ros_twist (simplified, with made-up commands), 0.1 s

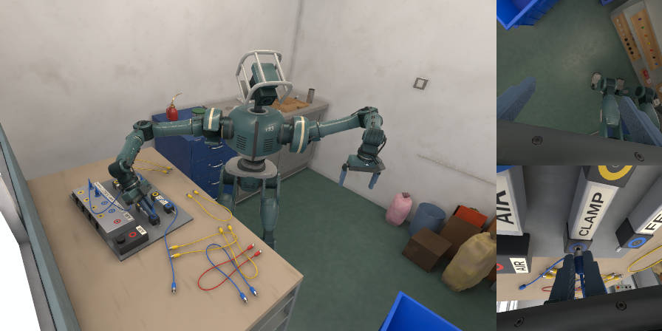R 456 -398 70, 15 54 -83, -97 25 -1, 12. L 381 412 242, 0 0 -100, 0 -100 0, 110. Base. Camera 1253 -32 817, -85 1 -52, -4 100 8

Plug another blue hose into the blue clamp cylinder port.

right_twist: {linear: {x: 0.001, y: 0.003, z: -0.055}, angular: {x: 0.00, y: 0.00, z: 0.00}}
right_gripper: {position: 0.000}
left_twist: {linear: {x: 0.000, y: 0.000, z: 0.000}, angular: {x: 0.00, y: 0.00, z: 0.00}}
left_gripper: {position: 0.110}
cmd_vel: {linear: {x: 0.000, y: 0.000}, angular: {z: 0.00}}
